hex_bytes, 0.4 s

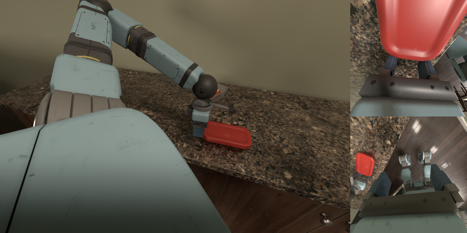R 386 153 134, 0 100 0, 43 0 -90, 94. L 92 394 407, 1 100 -2, -26 -1 -96, 49. Camera 444, 0 64 77, 100 0 0

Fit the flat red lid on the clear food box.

80080080080080080000076B4A16147958CD3D486F
